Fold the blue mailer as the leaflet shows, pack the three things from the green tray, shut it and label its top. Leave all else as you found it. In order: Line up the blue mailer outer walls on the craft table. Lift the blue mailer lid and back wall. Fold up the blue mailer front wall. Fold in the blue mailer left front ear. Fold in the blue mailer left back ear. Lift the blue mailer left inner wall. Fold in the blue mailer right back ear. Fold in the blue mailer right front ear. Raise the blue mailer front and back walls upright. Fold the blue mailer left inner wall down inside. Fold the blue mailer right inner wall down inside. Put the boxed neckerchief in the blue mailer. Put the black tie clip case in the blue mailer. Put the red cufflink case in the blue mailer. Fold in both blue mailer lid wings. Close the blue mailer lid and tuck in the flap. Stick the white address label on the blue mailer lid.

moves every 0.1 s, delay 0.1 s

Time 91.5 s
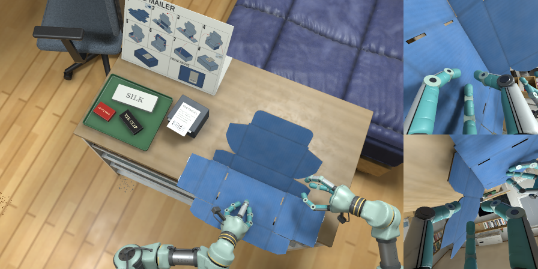C570 R581801308428552545432435467039t500473645i524514645m476513645e630789213 L529818294542551575524414545031t500516646i522482650m480483650e437801247

R466512497510485483500t500499502i501500503m499501503 L477497437504496498500i496508497m503506497
R467512497509485484500t500500501i498499501m502499501 L483505435504496498500t500505500i498505498m500503498
R468512498509484484500t500513494i483490492m517490491 L487514443504496498500
R468512497509484484500t500503501i497498501m502499501 L488520456503496498500t500504500i502499499m497499499
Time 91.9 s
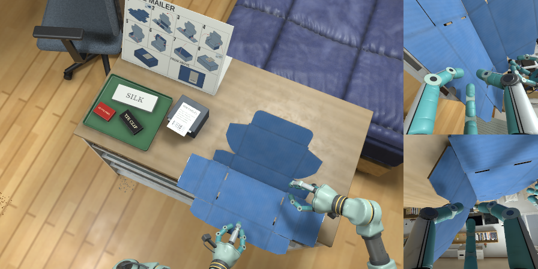C570 R569806307432562539429456446019t500481644i515509644m486508643e628788219 L522818271539546579521411541028t500522646i519488647m481489647e433814233

R469512497509483485500t500499501i500500501m499500501 L482525479503497499500t500503500i502499500
R469513497508483485500t500504499i495497498m505497498 L476527501502498499500t500503500i503499500m497499500
R469514498508483486500t500499501i501501501m498501501 L472523517t500502500
R469514499508482486500t500506498i493496497m507496497e484501522 L474517522
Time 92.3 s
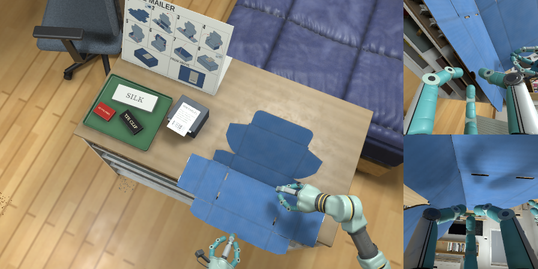C570 R560810306436569533434472430011t500484644i511506643m490506643e625788223 L516826267537544582519410540034t500525646i522487647m478488646e428817227

R469514498507482486500t500498503i503502504m496502504e482501523 L482509517
R470514498507481486500t500501500i500500501m500500501
R471514499507481487500t500509496i490494494m510494494
R473513500506481488500t500501500i500500501m500500501 L499499499
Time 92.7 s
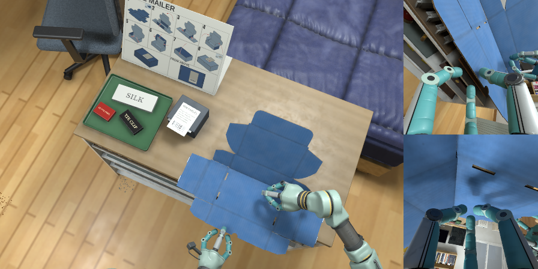C570 R550816306442577526448489416011t500485645i511507645m489506645e620788231 L510829272537544582518410540035t500526646i522487647m478487646e419812229

R480513500504487492500t500507497i490494495m509495495
R489513500t500496503i505503504m495504504
R497514499t500502499i496498498m504498498
R500511499t500510495i486493491m514493491
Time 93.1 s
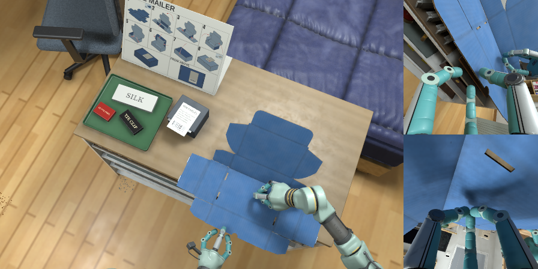C570 R544821306445581521460497408003t500488644i508504644m492504644e615787236 L510829272537544582518410540035t500526646i522487647m478487646e419812229

R500507499t500499501i500500501m500500501
R499503499t500498502i500501501m499501501
Rt500495503i507505504m494504504
Rt500497502i508505504
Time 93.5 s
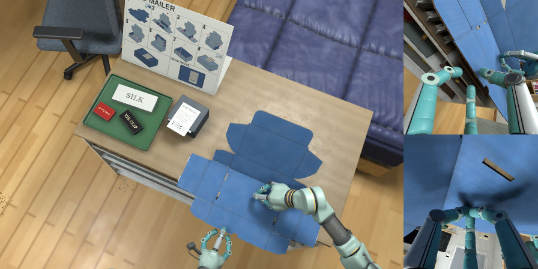C570 R544823306445581522460497409001t500489645i505503643m492504644e615788236 L510829272537544582518410540035t500526646i522487647m478487646e419812229

Rt500496502i510506505
Rt500496502i511507505
Rt500496502i512508506
Ri513508506
Ri514509506 L500500500
Rt500497502i515509507
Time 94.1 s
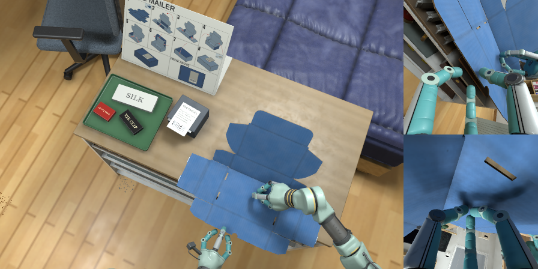C570 R544823306445581522460497409007t500487646i507504644m488506647e615788236 L510829272537544582518410540035t500526646i522487647m478487646e419812229

Ri516510507
Rt500497501i516510507
Ri517511507
Ri518511507
Rt500499500i519511507
R499505497i520511508 L501498504503500499500
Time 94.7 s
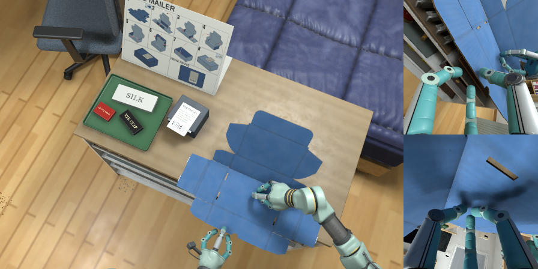C570 R544823306445581522460498409010t500484648i508505644m488506647e615788236 L510830273537544582518410540035t500526646i522487647m478487646e419812229

R499507497t500502500i521511508 L505497512508500496500
R499508497t500502500i521511508 L507493517506500497500
Rt500502499i522511508 L507487516499500500500
Ri524511508 L505480512490500505500
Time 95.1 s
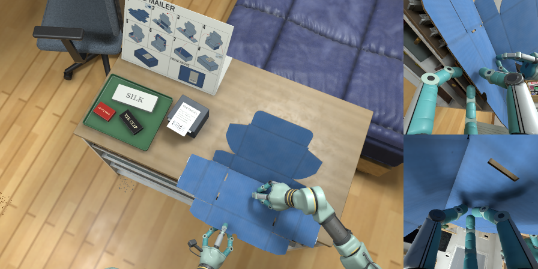C570 R544823306445581522460498409009t500485647i507507645m488506647e615788236 L512828277538539584516408535035t500526646i522487647m478487647e420811231

Ri525511508 L503477508484500507500
Ri526511508 L503477506481500509500
Ri527511508 L503479507479500510500
Ri529511508 L504480508478500510500
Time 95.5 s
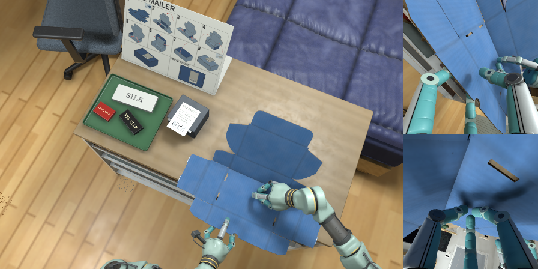C570 R544823306445581522460498409009t500486646i507507645m488506647e615788236 L513822279534558574524419553037t500526646i523485647m478485647e427807238

Ri530511508 L505481510478500510500
Ri531511508 L506482511478500510500i500504499
Ri531511509 L506483513478500511500i499505499m500504499
Ri532512508 L507484515478500511500i499506499m499505499
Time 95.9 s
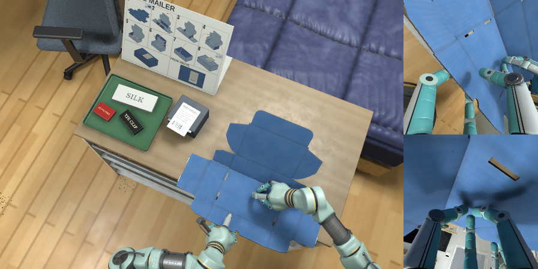C570 R544823306445580522460498409009t500486646i508506645m488506647e615788236 L514818282527577558532436570039t500526646i523484647m478484647e434802245

Ri533512508 L508484518478500511500m499506499
L509486520478500510500i498507499m499507500
Ri534512508 L509488521478499510500i498507499
Ri534513508 L511491525478499510500i498507499m498507500
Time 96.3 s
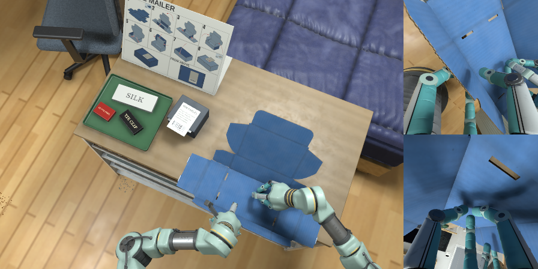C570 R544822306445580522460498409009t500486646i509506645m488506647e615788236 L517814286516592536539460583037t500526646i523485647m478486646e442788256

Ri535513508 L514494530480499509500
Ri536513508 L516500535482500508500i498506499
L517507536483500508500
Ri537513508 L513509530487500506500
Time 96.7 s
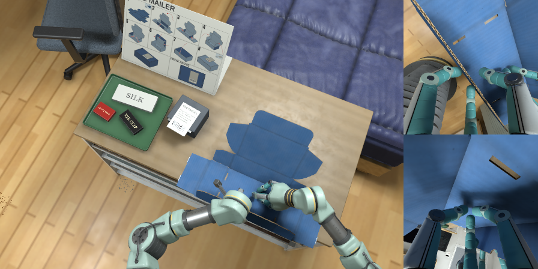C570 R544822306445580522460498409010t500486646i509506645m488506647e615788236 L521813296506599513542486590036t500526646i523487647m478487647e453776262

L508507518492499504500
Ri538513508 L500501502499499501500i498504499
L492494487503499499500
Ri538515508 L487491476506500497500
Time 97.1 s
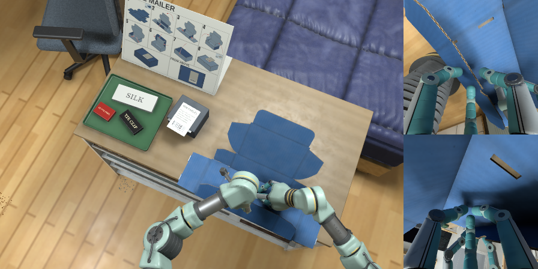C570 R544822306445580523460498408010t500486646i510505645m488506647e615788236 L523814300502600504542496591035t500526646i523488647m477488647e465771262

L483492468508500496500m499502500e461512500
R499504496i538515508 L484491468508500497500t500498499i496500499m503500499
R499495496 L487486475505499498500t500492497i489503496m512503496
R499490496 L491478484t500485494i482508491m520508491
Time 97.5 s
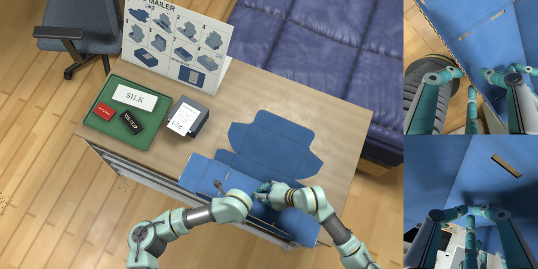C570 R544821307445580522460498408012t500486646i514506648m488506647e615788236 L519811290506599513542486590027t500523645i517491645m480490645e451773263

Ri534515506 L493473489t500483493i480511488m522511488
R500498496i528513504 L495477491t500506503i509495504m493495504
Ri521510502 L497485494500500500500i515491508
Ri517508502 Lt500511505i513491507
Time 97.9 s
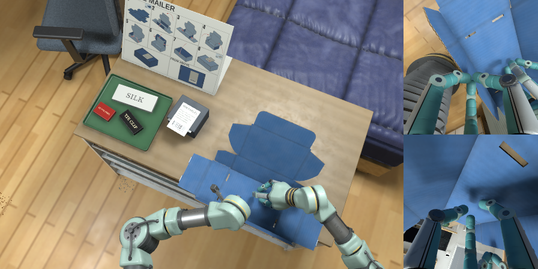C570 R544819306445581522460497408021t500486646i525512651m488506647e616786237 L517804287506599513541486590011t500516644i511494642m489494643e448767265

Ri514507502 L499498498m494497502
Ri511506502
Ri508504501
R499502497i506503501
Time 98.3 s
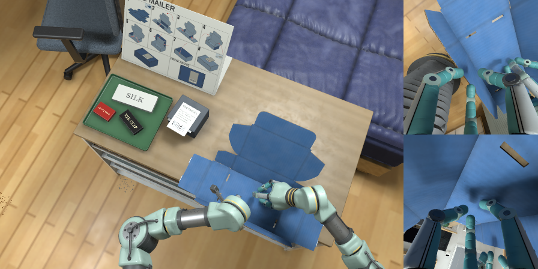C570 R544819306445581522460497409021t500486646i525512651m488506647e616786237 L517803287506599513541486590030t500523647i520488647m480489646e448765265

R499495498i503502501
R499489498i501502501
R499488499i499501500
Ri490496497
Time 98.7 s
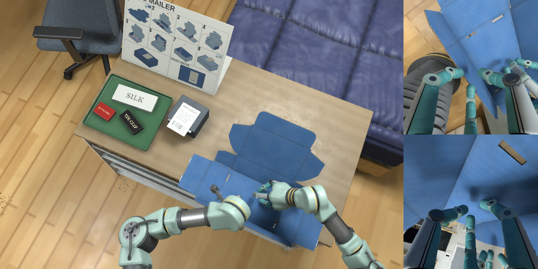C570 R544818306445581521460497409022t500486646i526513651m488506647e616786237 L517803287506599513541486590030t500523647i520488647m480489646e448765265

Ri488494496
Ri490495496
R499498499i494497498
hold
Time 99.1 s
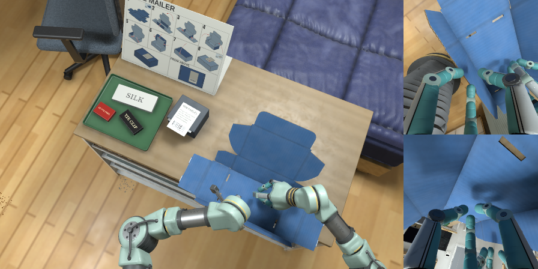C570 R544816306445581521460497409013t500486646i514508647m488506647e616785237 L517803287506599513541486590030t500523647i520488647m480489646e448765265

hold
R498498499500499500500 L498499499 B500501498
R497498500 L497499499500499500500 B501501496
R495498500500498500500 L496498499 B501502494
R494499501 L495498499500498500500 B501503493
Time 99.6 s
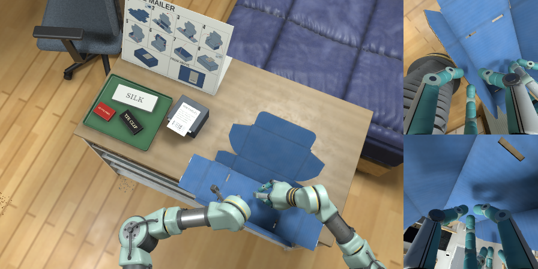C570 R544816306445581521460497409012t500486646i512507647m488506647e616785237 L517803287506599513541486590030t500523647i520488647m480489646e448765266

R493499501500498500500 L495498499500498500500 B501504491
R491499500500497500500 L493499498500497500500 B502505489
R490499501500497500500 L492499498500497500500 B502505487
R489499502500496500500 L491499499500496500500 B502506485
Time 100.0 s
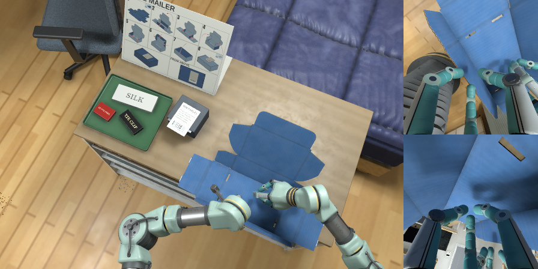C570 R544816306445581521460497409012t500486646i512507647m488506647e614785236 L517803287506599513542486590030t500523647i520488647m480489646e447765268

R489498502500496500500 L491498498501496500500 B502506484
R488498502501496499500 L491498498501496500500 B502507482
R486498502500496499500 L489499498500496500500 B503507481
R485499503500495500500 L488499498500495500500 B503508480
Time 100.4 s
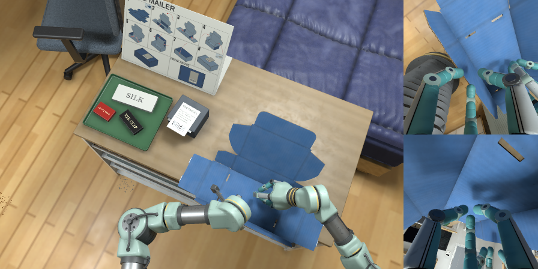C570 R544816305445581521460497409012t500486646i512507647m488506647e613785235 L517803287506599513542485590030t500523647i520488647m480489646e447764271

R485499504500495500500 L488499498500495500500e491504499 B503509479
R484499504500494500500 L488499498500494500500e491501500 B503509478
R483498503501494500500 L487499497500494500500e490501500 B504509477
R483498503500494500500 L486499498500494500500 B504509476
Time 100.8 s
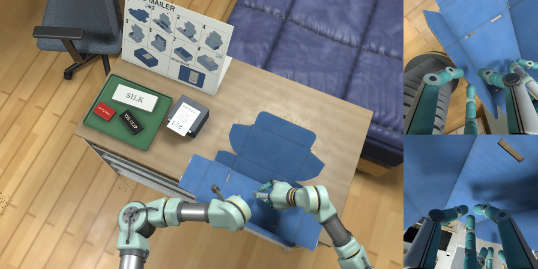C570 R544816306445581521459497409012t500486646i512507647m488506647e610784233 L517803287506599513542485590030t500523647i520488647m480489646e447764276

R483498504500494500500 L487499498500494500500 B503510475
R482498504500494500500 L486498498500494500500 B503510475
R481498503500494500500 L486498497500494500500 B504510475
R481499503500494500500 L485498497500494500500 B504510475
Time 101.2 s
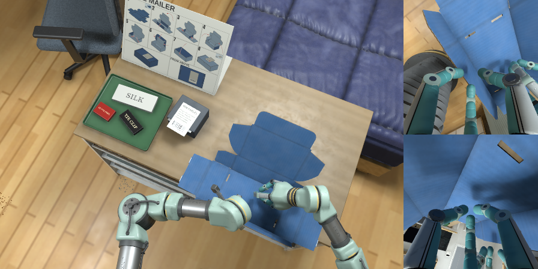C570 R545816305445581521460497409012t500486646i512507647m488506647e607784231 L517803287506599513542486590031t500523647i520488647m480489646e446762282

R482499505500494500500 L486499498500494500500 B504510475
R482499505500494500500 L486499498500494500500 B503510475
R482498504501494500500 L486499498500494500500 B503509475
R482498503501494500500 L486499498500494500500 B503509476
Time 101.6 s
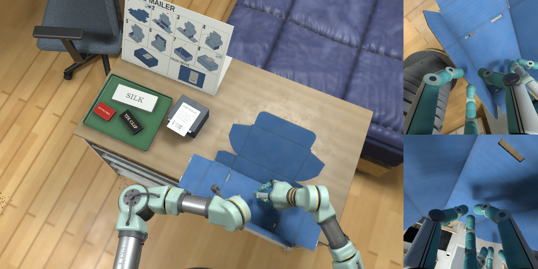C570 R544816306445581521460496409012t500486646i512507647m488506647e603783229 L517803287506599513542485590031t500523647i520488647m480489646e446761288

R483498503501494500500 L487498497500494500500 B504509477
R483499504500494500500 L487498498500494500500 B504509477
R484499504500494499500 L487499499500494500500 B503509478
R485499503500495499500 L488499498500495500500 B503509479
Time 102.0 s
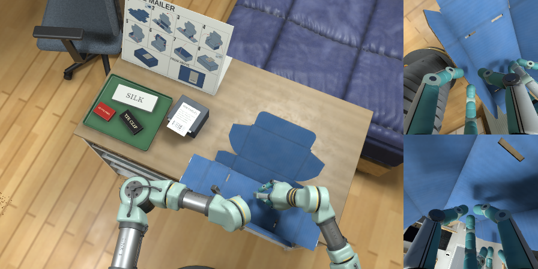C570 R544816306445581522460497409012t500486646i512507647m488506647e599782227 L517803287506599513542485590031t500523647i520488647m480489646e447759295

R485498502500495500500 L488498497500495500500 B503508480
R486498502500496500500 L489498498500495500500 B503507481
R487499503500496500500 L491499498500496500500 B502506483
R489499502500496500500 L492499499500496500500 B502506485
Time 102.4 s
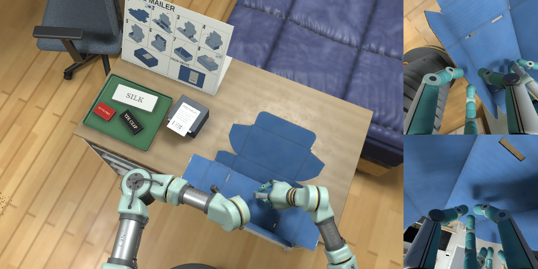C570 R544816306445581521460497408012t500486646i512507647m488506647e597781227 L517803287506599513542485590031t500523647i520488647m480489646e448758299

R490498502500496500500 L492499498500496500500 B502506486
R491498502500497500500 L492498499e495504500 B502505488
R492498502500497500500 L493499499500497500500e496505500 B501504490
R493499501 L495499499e496504500 B501503492
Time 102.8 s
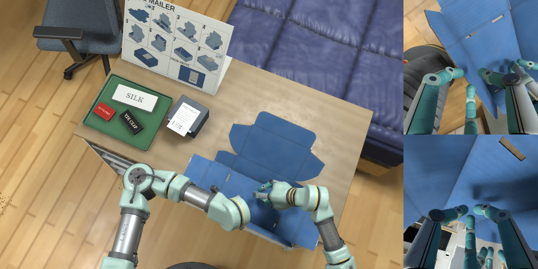C570 R544816306445581521460497408012t500486646i512507647m488506647e595781226 L517803287506599513541485590031t500523647i520488647m480489646e449758303

R495499500 L496499498500498500500 B501503493
R496498500500499500500 B501502495
R497499500 L498499499 B500501497
hold
